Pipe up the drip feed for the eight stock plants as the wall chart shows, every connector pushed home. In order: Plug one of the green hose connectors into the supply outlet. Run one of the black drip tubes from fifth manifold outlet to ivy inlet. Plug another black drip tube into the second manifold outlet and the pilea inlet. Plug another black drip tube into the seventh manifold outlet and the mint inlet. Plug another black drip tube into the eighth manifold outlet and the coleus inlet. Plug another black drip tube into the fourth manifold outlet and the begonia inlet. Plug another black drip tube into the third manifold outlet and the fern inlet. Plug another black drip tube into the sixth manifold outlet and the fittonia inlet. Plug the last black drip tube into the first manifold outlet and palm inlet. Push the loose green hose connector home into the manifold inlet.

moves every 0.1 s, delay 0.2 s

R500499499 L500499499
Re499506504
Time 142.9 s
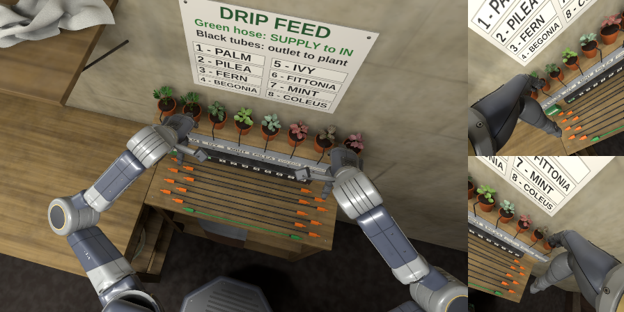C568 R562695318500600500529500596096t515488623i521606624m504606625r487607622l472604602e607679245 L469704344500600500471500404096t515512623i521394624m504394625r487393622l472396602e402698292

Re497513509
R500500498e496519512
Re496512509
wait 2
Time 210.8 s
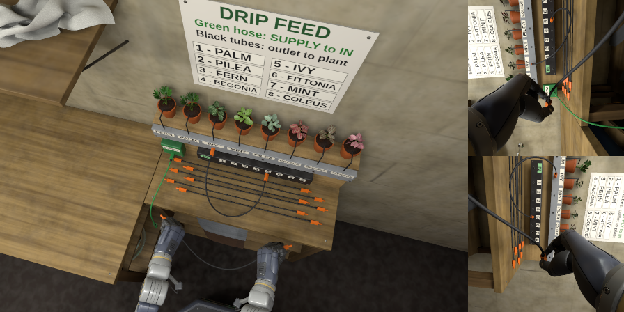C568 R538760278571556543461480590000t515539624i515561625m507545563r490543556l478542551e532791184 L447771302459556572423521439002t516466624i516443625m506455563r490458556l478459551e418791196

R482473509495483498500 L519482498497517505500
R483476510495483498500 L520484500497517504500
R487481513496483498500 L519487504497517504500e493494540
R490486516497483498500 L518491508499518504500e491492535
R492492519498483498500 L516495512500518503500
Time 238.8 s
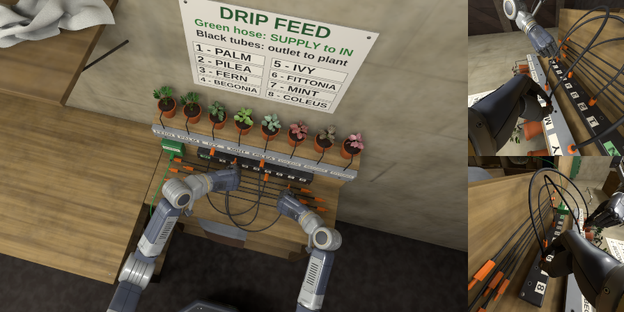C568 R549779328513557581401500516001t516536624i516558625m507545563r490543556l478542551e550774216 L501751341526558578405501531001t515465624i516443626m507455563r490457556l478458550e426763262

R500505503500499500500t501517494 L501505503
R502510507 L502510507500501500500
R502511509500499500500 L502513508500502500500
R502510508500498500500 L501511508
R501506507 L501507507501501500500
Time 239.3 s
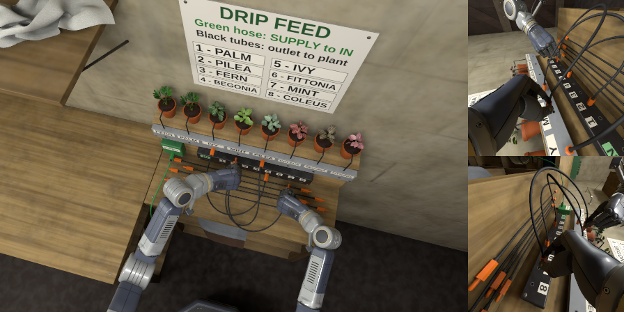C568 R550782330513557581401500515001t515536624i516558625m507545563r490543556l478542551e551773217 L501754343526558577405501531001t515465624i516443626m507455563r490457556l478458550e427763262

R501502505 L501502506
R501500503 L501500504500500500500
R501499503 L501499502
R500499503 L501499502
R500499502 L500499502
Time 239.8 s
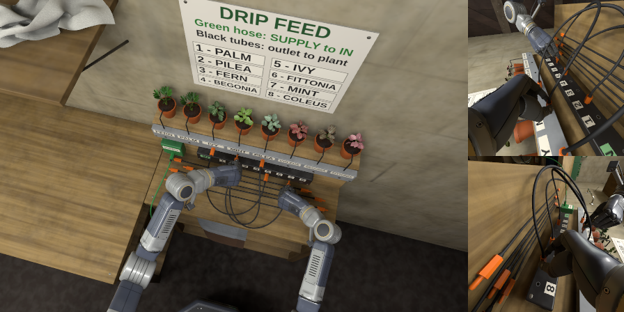C568 R551785334511557581401500514001t515536624i516558625m507545563r490543556l478542551e551771220 L502757347527557577406500533001t515465624i516443626m507455563r490457556l478458550e427762262

R500499502 L500498502
R500498502 L500497502
R501497502 L500497503
R501498503 L500498503
R501499504 L499499504
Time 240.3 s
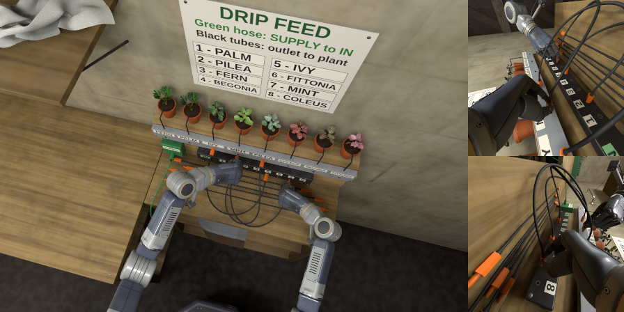C568 R551785335511557581401500514001t515536624i516558625m507545563r490543556l478542551e551769221 L503757349527557577406500533001t516465624i516443625m507455563r490457556l478458550e428761263

R502499504 L499500505
hold
hold
hold
R500498501t503527488i505474488r500500501l500500501 Lt502472487i505525488m500500501r500500501l500500501
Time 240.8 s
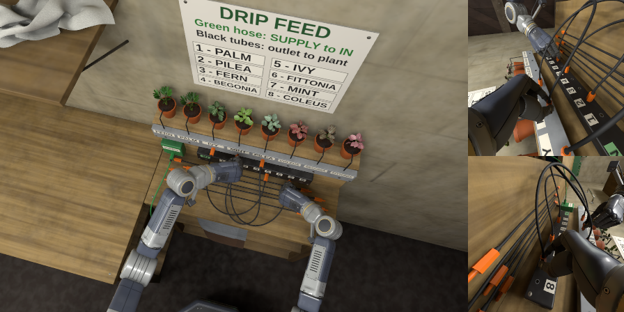C568 R552785336511558581401500513001t516536624i516558625m507545563r490543556l478542551e551768223 L503757350527558577406500533001t516465625i516443625m507455563r490457556l478458550e429759264

Rt505538480i508464479 Lt505461478i508536479
R501498503t505539479i508463478 L499500503t504461478i508537478
R502498504r500500499 L499500505t504461478i508538477r500500499
R503498506i508463477 L499499507m500500499
R503499507 L499500508
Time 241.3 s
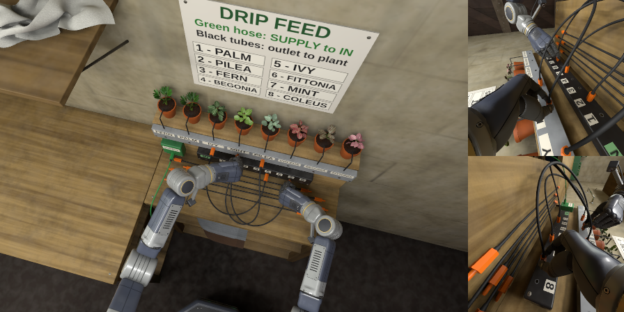C568 R552784337511558581401500513000t516537624i516558625m507545563r490543557l478542551e552767223 L503757350527558577406500533000t517463624i516442625m507455563r490457557l478458551e429759264

R503499508 L499500509
R504499509 L499501510
R504499509 L499501511
R504500509 L499501511
L499500508t504463479i508540475
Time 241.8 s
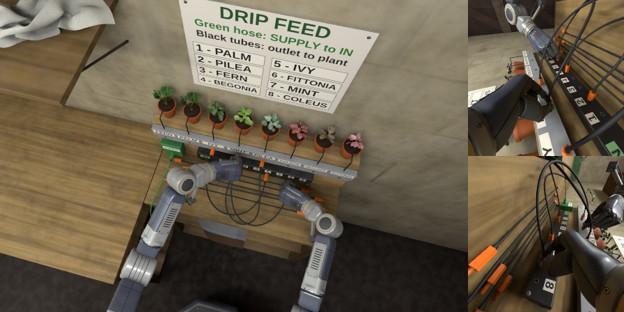C568 R552784338511558581401500513000t518537624i516558625m507545563r490543556l478542551e552766225 L503756351528558577406500534000t517462624i516442626m507455563r490457556l478458551e429758265

hold
hold
R502499504 L499500504
R500499501t502537479i508462477l500500499 L500499501
R499499498 L499499498
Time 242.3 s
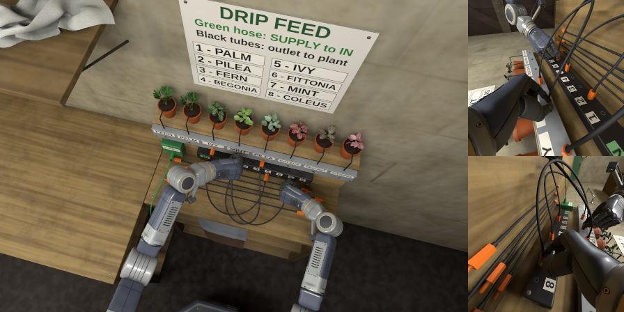C568 R552784338510558581401500513000t518537624i516558625m507545563r490543556l478542551e552765225 L503756352528558577406500534000t517463624i516442626m507455563r490457556l478458551e430757266

R499499497 L498499496
R499499497
L499499497
hold
hold
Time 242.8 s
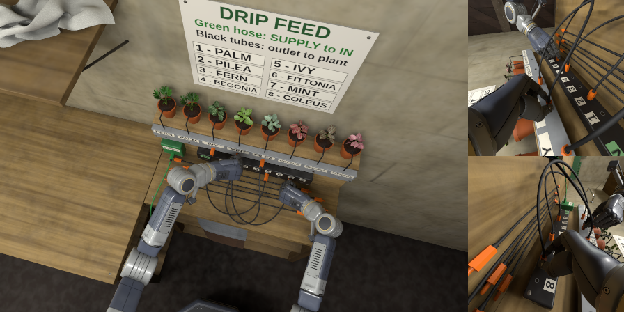C568 R552784338511557581401500514000t516537624i516558625m507545563r490543556l478542550e552767224 L503757351527557577406500533000t516463624i516442626m507455563r490457556l478458551e429759265

hold
hold
R499498496
hold
hold
hold
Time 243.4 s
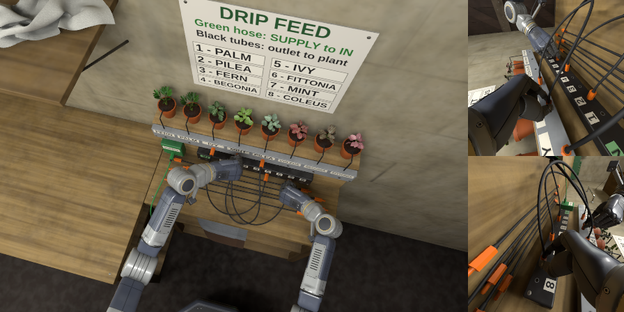C568 R552784338511557581401500514000t515537624i516558625m507545563r490543556l478542550e551768223 L503757351527557577406500533000t516463624i516442626m507455563r490457556l478458551e429759265

R500498501 L500499501
R501498504t503530486i506470484 L500499504t504471486i506531484
R500497502t501510496i502489496 L500499503t501489496i502511496
R499498500t500499500i500501500 L500499501t500501500i500499500
R499499499t499498500i499502500 L499499499t499502500i499498500
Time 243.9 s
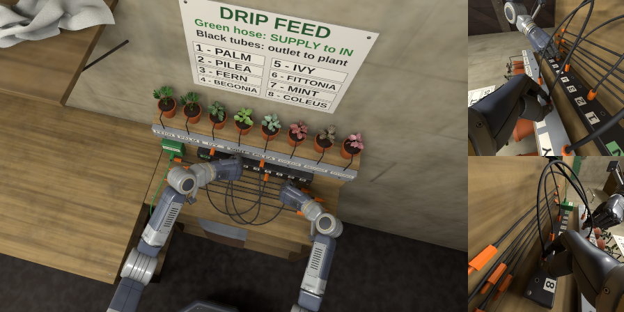C568 R552784338511558581401500514000t516537624i516558625m507545563r490543556l478542550e552766224 L503756351527558577406500533000t517464624i516442626m507455563r490457556l478458551e429758265

R499498497t499498500i499503500 L499499498t499502500i499497500
R499494495t499497500i499504500 L498495496t499503500i499496500
R498489493t499494500i499505500m500498503r500498504l501499504 L497489493t499506500i500495500m500501505r500500503l501502502
R497487488t500496500i500503500m500499504r500499504l500499503 L496487488t499504500i500497500m500501504r500501504l500501502
R496486482t500503500i500496500m500499511r500498510l501498508 L495487483t499497501i500505500m499501511r500503510l501502508
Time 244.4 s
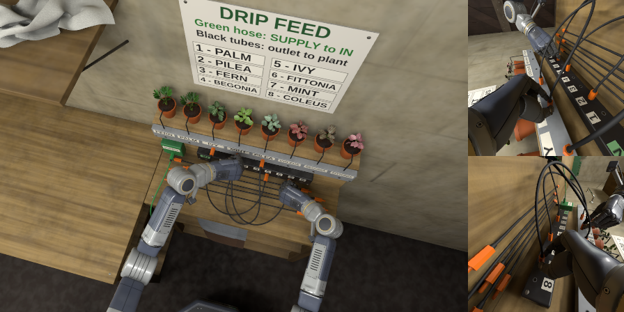C568 R552783337511557581401500514007t515532624i515563625m507545563r490543556l478542551e552767223 L503755351527557577406500533006t516468624i515437626m507455563r490457556l478458551e429758265

R497486477 L493489478t500489498i501512497m500500507r500502507l501501506
R498486474l501499505 L492490475t500497500i500504500m500500506r500501505l501501505
R499485470t501504499i501496499m499500501r500500501 L490491472t500492498i501508498m500500501r500500501l500500501
R501482467t501511497i502489497m500500497r500500498l500500498 L489491470t502484494i503516494m500500498r500500498l500500498
R502478464t500502499i500497499m499500500r500500499l501500500 L487489469t500498499i500503499m500500501r499500500l500500501
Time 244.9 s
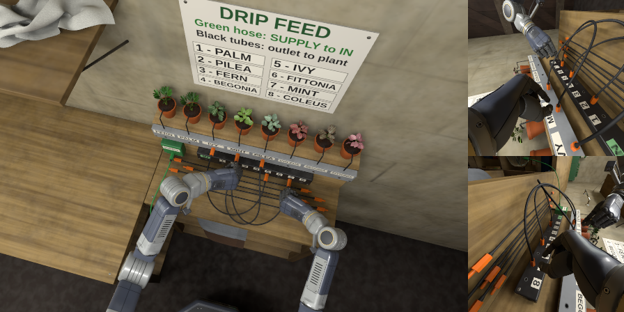C568 R551774324511557581401500514002t515535624i516559625m506543574r490540566l479539560e552774215 L499749338527557577406500533000t515464624i516443625m506457574r490460566l479461559e425764261

R504475462t500506498i501494498m500500499r500500498l500500499 L486487468t500506502i499493502r500500501l500500501
R505473462t499495502i499505502m500500502r500500501l500500501 L486487467
R505474463i499505502l500500501 L485488468
R502481469 L481495474
R500490476499501500500 L475504481499499500500
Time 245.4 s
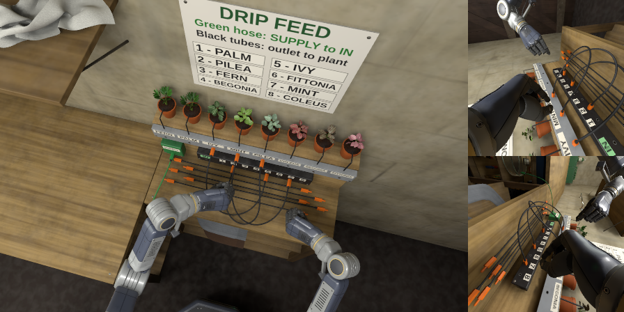C568 R553762306512557581401500514000t515538623i516556625m506543574r490540565l478539559e553777208 L493743322527557578406500533000t515464624i516442625m506456575r490460566l478461560e422768258

R497500484499502500500 L469515490
R495509490499503500500 L464523497499498501500
R494513493499503500500 L462528501498498501500
R493515494498502501500 L461530502498498500500
R493516494498502501500 L461530501498498500500
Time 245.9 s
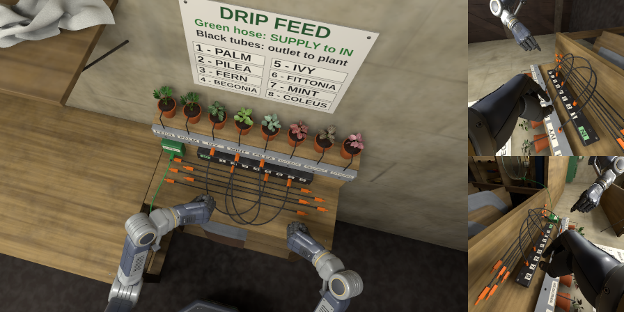C568 R552762295515558580402500518001t515535624i516558626m506543575r490540566l479539560e550781202 L475752316525559577405500530001t515465624i516442625m506456575r490460566l478461560e414778246

R493515494499503500500 L461529501499498501500
R494515494499503500500 L461529501499498501500
R494516495499503500500 L462530502498498501500
R496517500499503500500 L469530506498498501500
R498519506 L477529512
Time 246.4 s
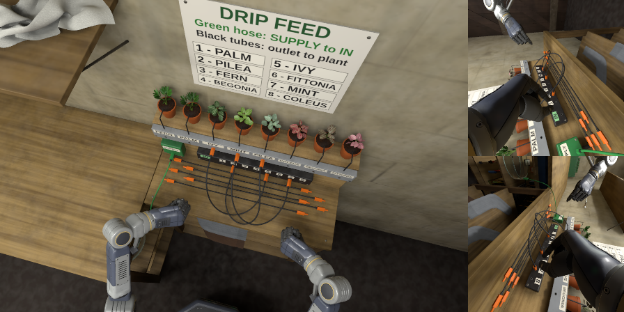C568 R549771292519561577403500523001t515535624i516558626m506543575r490540566l479539560e544786196 L453769317522561576404501527001t515465624i516442625m506456575r490460566l478461560e410785231

R502523516499501500500 L489528519500499500500
R506525523 L498528525
R508525527 L505526528
R508524528 L508524528
R507520527 L508521526
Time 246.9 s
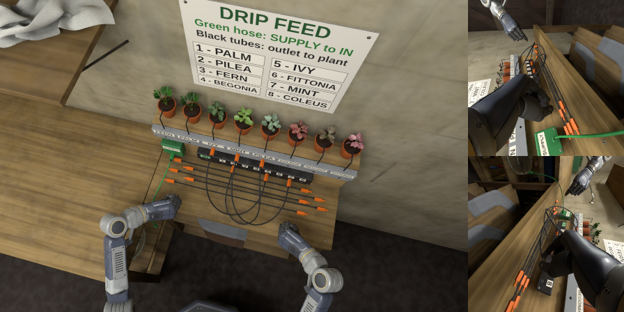C568 R551785302520562576403500525001t515535624i516558626m506543575r490540566l479539560e543786197 L448785328521561576403501525001t515465624i516442625m506456575r490460566l478461560e410785231

R506517524 L507517524
R506514519 L506514520
R505512515 L504512515
R503510512 L503510511
R502508508 L502508508
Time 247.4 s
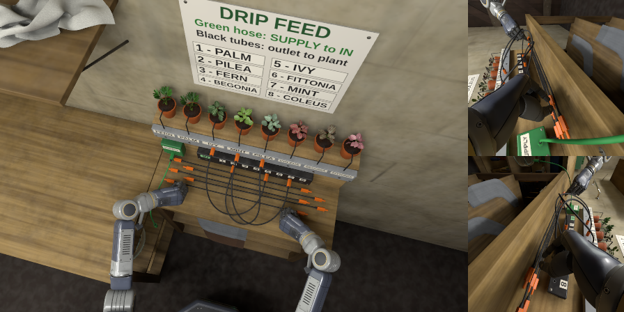C568 R554794315520562576403500525001t515535624i516558626m506543575r490540566l479539560e546782204 L451795341520561576403501525001t515465624i516442625m506456575r490460566l478461560e410782239

R501505504 L501504505
hold
Rt501499500
hold
hold
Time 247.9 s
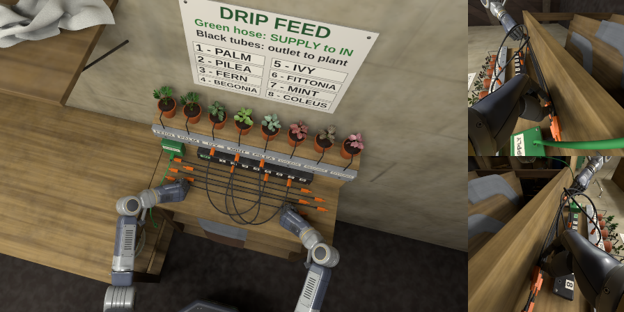C568 R555797318520562576403500525001t514535624i516558626m506543575r490540566l479539560e546782205 L452797344520561576403501525001t515465624i516442625m506456575r490460566l478461560e411781240

hold
R500500500 Li499499500
R501500501
R501500501
Rt501499501 Lt501501500
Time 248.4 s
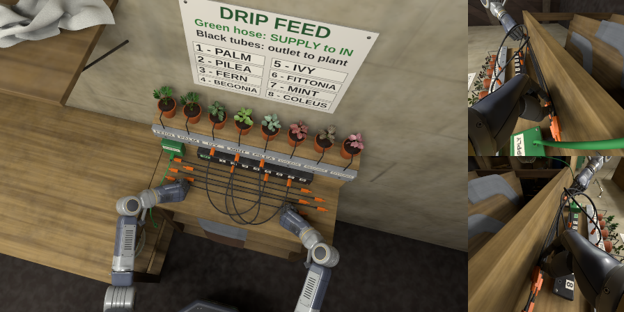C568 R555797318520562576403501525001t515535624i516558626m506543575r490540566l479539560e546782205 L452797344520561576403501525001t515465624i516442625m507456575r490460566l478461560e411781240

hold
hold
R498500493t501499500 L499500493
R496501485 L497501486i499498500
R494500478t502499500 L495501479
R493500473t502499500 L493500474t502501501
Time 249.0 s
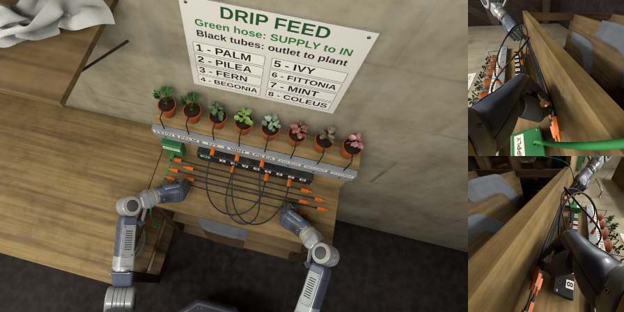C568 R555797317520562576403501525002t515535625i516558626m506543575r490540566l479539560e546782205 L451797343520561576403501525001t514465624i516442625m507456575r490460566l478461560e411782239

R492500471 L492500472
R492500472 L492501472t501498500i500502500m500500499
R493500476 L493501476t501493498i501507498m500500497r500500498l501500498
R495499481t502500500 L494499481t501501500i500501500m499500500r499500500l501500500
R497495488500502500500 L496495489499498500500t502503501m500500501r500500501
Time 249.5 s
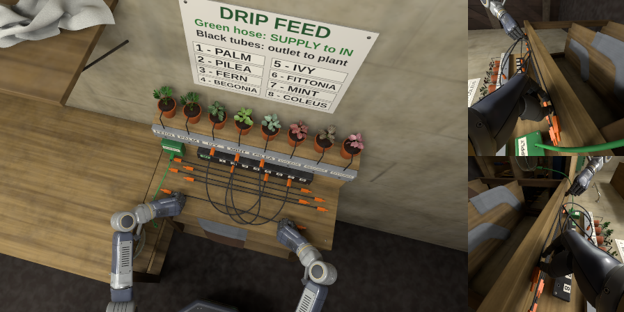C568 R551797303520561576403501525002t515534624i516558626m506543575r490540566l479539560e540787194 L448797329520561577403501525001t514465624i516441625m507456575r490460566l478461560e411787228

R499491495500504500500 L499490495499496500500t502505501r500500501l500500501
R498489497500508500500 L500488496500492500500t502504501
R498489495500513500500t499501500 L499489495501487500500t500501500
R500491494501516500500 L497491495501484500500
R501494496501517500500 L497494497500482500500
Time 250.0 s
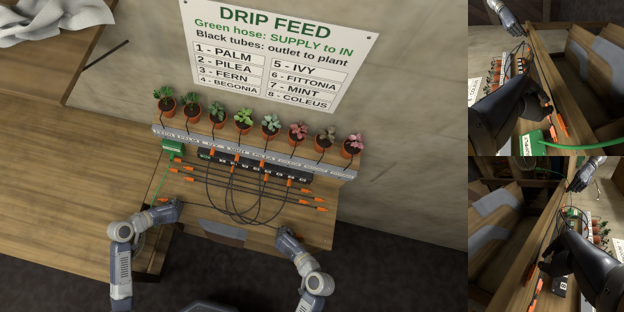C568 R550794297525562575405501532002t517534624i516558626m506543575r490540566l479539560e535789189 L447794324515562577402501519002t515466625i516442625m507456574r490460566l479461560e413789222

R503498498501518501500t499500500 L497498499500481499500t500499500
R504500499501519500500 L496499501501482499500
R504500499500519500500 L496499501501482500500
R504500499500519500500 L496500501500481500500
R504500499501518500500 L496501501500481500500
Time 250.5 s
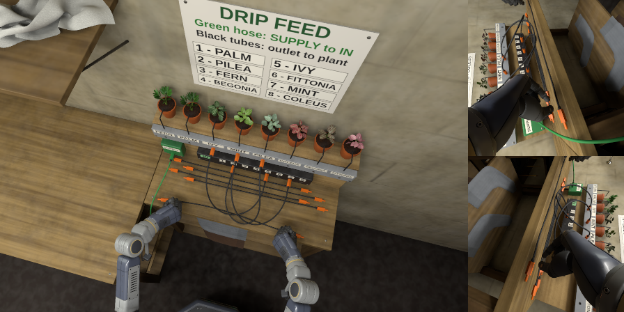C568 R552792295548561563421500561001t515535624i516558626m506543575r490540566l479539560e529791183 L444792323489561578401502485001t515465625i516442625m507456574r490460566l479461560e417791213

R504500499501518500500t500496500i500504500 L496500502501482500500t500504500i500495500
R505500498501519500500t500493500i499507500 L496500501501482500500t499507500i499493500
R505500498500519500500t500494500 L495500500500481500500t500506500
R505500498500519500500 L495500500500481499500
R505500497501519500500 L494500500501481499500
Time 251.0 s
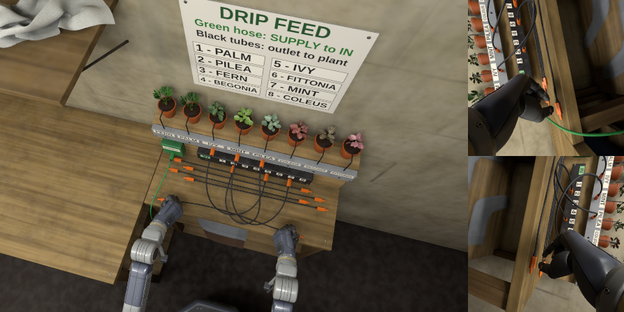C568 R555792294567561543447499585006t515532624i516562625m506543575r490540566l479539560e527791182 L440792324463561570412502452006t515468625i516438625m507456574r490460566l479461560e418791210

R505500496501519500500 L494500500501481500500
R505499497501519500500 L494499500501481500500
R505499497501518500500 L494499500501481500500
R505500497500518500500 L494499500500482500500
R505500497500519500500 L495500500500482500500
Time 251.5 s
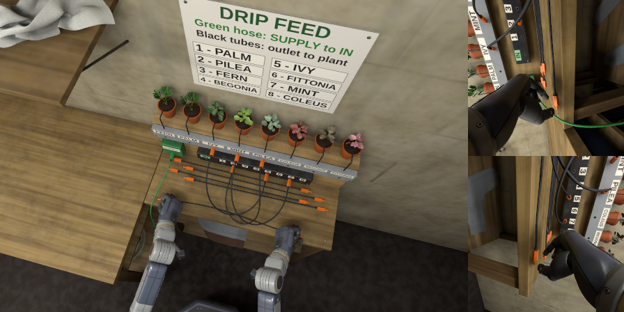C568 R558792292577561517480498598011t515528624i515565626m506544575r490540566l479539560e528790188 L436793324441561553435503424011t515472625i515435625m507456574r490460566l479461560e420791214

R504500499500519500500e506494523 L496500501500481499500
R504501501500518500500 L497501502500481499500
R503501502501517500500 L498501503501483500500
R501500501501511500500 L500500502501490500500
L500499500500496500500
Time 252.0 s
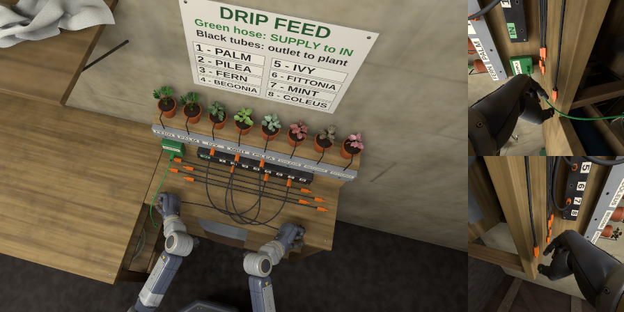C568 R561793291578561487519497598011t515528624i515565626m506544575r490540566l479539560e530787201 L433793324426562526469504405011t515472625i515435625m507456574r490460566l479461560e424788226

hold
hold
R495502502498502501500t500501500i500499500 L506502502499497500500t500499500i500501500e502496512
R490505506497503501500 L512504504498494500500
R489506506498503501500 L511505504498493501500
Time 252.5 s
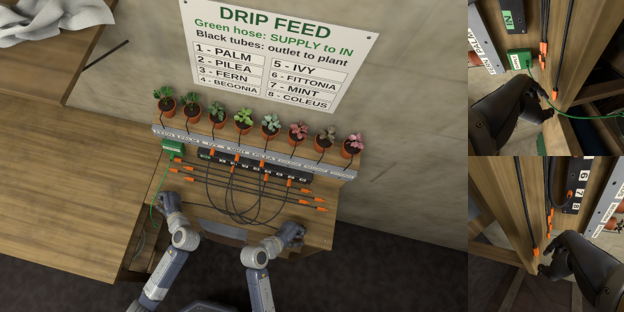C568 R561793291577561482525496597011t515528624i515565626m506544575r490540566l479539560e530786203 L433793324424561522476504403011t515472625i515435625m507456574r490460566l479461560e425787227

R492505504499503500500 L509505502498495500500
R495505502 L506505500499497500500
R497506500500501500500 L503506499500498500500
R498504497 L500504496501498500500
R498501494502500499500 L498501492503499501500
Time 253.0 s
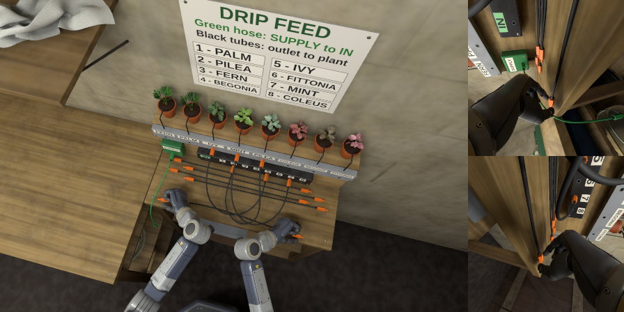C568 R557796294576561476530500595010t515529624i515564626m506543575r490540566l479539560e529784208 L438796326422561512485501401010t515471625i515436625m507456574r490460566l479461560e428784235

R497500493505500496500 L498500490506499501500
R498500493509501494500 L498501490510499500500
R498501493512501494500 L498501492513499500500
R499501494514500493500 L498501493515499500500
R499502495515500493500 L498501494517499500500
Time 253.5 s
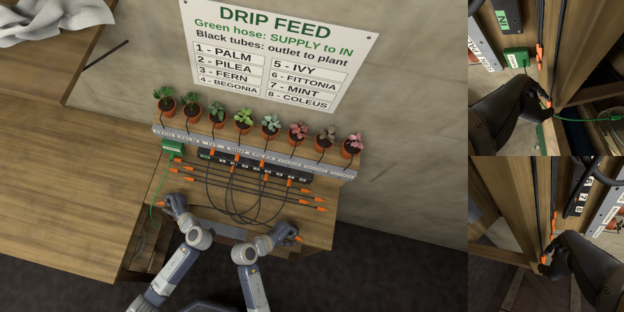C568 R556798291578559480531491595010t515529624i515564626m506543575r490540566l479539560e528786204 L438797322421560516488510401010t515471625i515436625m507456574r490460566l479461560e427787230

R499502496515501493500 L499502496517500500500
R499502497515501493500 L500502497517500500500
R499502498514500493500 L500502497515499500500
R499501498509500496500 L500501498509500500500
L500500499503500500500
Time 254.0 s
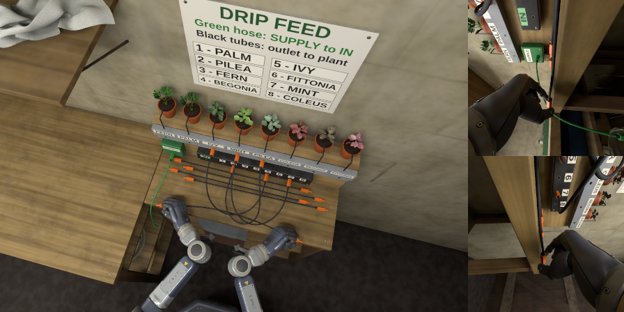C568 R556798290585552495529461587010t515529624i515564626m506543575r490540566l479539560e527789194 L437798321421552532489540409010t515471625i515436625m507456574r490460566l479461560e423790221

hold
Rt500504500i500495500 Lt500495500i501504500
R500500499t500505500i501494500 Li501505500
Rt500505500i501494500 Lt500495500
Rt500505500i500499500 Lt500495500i500499500
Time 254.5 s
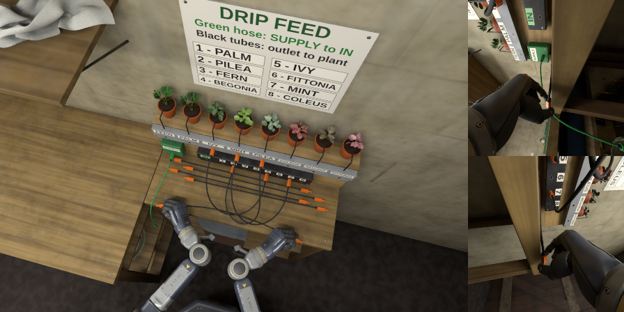C568 R556799290587550499528453584009t515530624i515563626m506543575r490540566l479539560e527790193 L437798320421549536489547412008t515470625i515436625m507456574r490460566l479461560e423790220

Rt500503500 Lt499495500i499498500
Rt500505498i501492497m500500499 Lt500498499i500504499
Rt501510496i502485495m500500497r500500497l500500498 Lt501494497i502512497m500500498r500500498l500500499
Rt501514494i503481493l501500497 Lt501491496i502514496m500500497r500500497l501500497
Rt502515495i503483494m500500497r500500497 Lt501489496m500500497r500500497
